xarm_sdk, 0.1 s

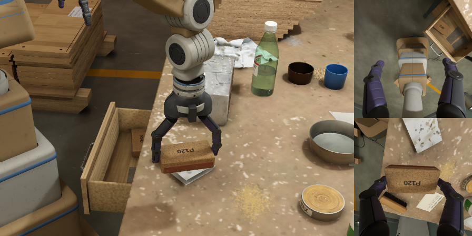R 193 -619 312, 0 0 -100, 89 -45 0, 104, tips 0 -62 147, 0 58 147. L 284 -16 386, 0 0 -100, 0 -100 0, 126, tips 0 75 146, 0 -74 147. Camera -343 -1235 962, 52 63 -57, 78 -63 2
right.set_servo_cartesian([192.7, -618.9, 311.8, -179.9, 0.3, 63.3])
right.set_gripper_position(698)
right.move_thumb(0.0, -62.2, 146.7)
right.move_index(0.0, 58.0, 147.0)
left.set_servo_cartesian([283.6, -15.7, 386.0, -179.9, 0.2, 0.0])
left.set_gripper_position(850)
left.move_thumb(0.0, 74.6, 146.0)
left.move_index(0.0, -74.0, 146.6)

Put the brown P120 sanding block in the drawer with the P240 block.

right.set_servo_cartesian([179.6, -550.1, 279.6, -179.5, 0.0, 77.6])
right.set_gripper_position(598)
right.move_thumb(0.0, -36.5, 147.9)
right.move_index(0.0, 18.9, 144.1)
left.set_servo_cartesian([283.9, -15.7, 386.3, -179.8, 0.1, 0.0])
